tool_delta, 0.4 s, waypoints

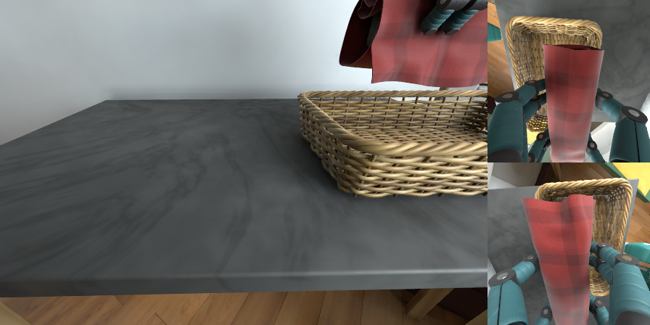R 305 -21 274, 0 100 0, 1 0 -100, 57, tips 0 -43 145, 12 30 147, -12 31 147. L 198 -23 272, 0 100 0, -2 0 100, 57, tips 0 41 145, 12 -33 147, -12 -33 147. Base. Head 0 32. Camera 137, 0 52 85, 100 0 0

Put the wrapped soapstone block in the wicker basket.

R498501498500500500486t500525495i500480495m500480495 L502500497500500500485t500475495i500520495m500518496 B500495500
